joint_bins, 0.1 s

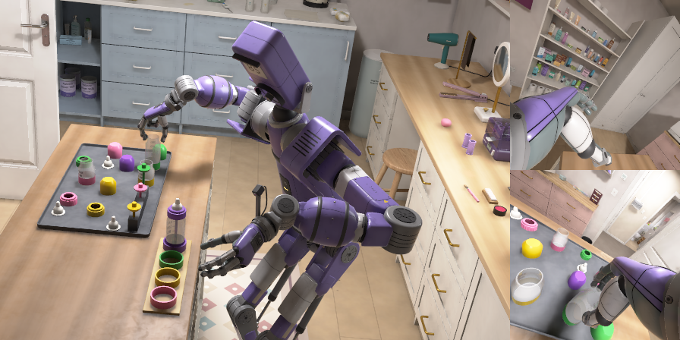R joints 141 131 -106 134 56 -77 42, 273 -511 127, 0 0 -100, 78 -63 0, 47, tips 15 14 125, 23 76 125, 7 76 126, -10 40 66. L joints -21 79 48 132 24 -54 141, 512 380 258, 82 -40 -42, -44 -90 0, 80, tips 15 1 124, 24 -95 126, 6 -94 126, -10 -40 66. Torso joints 438. Base. Camera 1128 1507 1155, -48 -75 -46, -86 49 10

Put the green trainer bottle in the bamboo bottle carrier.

128 128 128 128 128 128 128 104 128 129 128 128 127 128 128 126 128 128 128 128 128 128 128 128 128 128 128 214 128 128 128 128 128 128 128 128 128 128 128 128 128 128 128 128
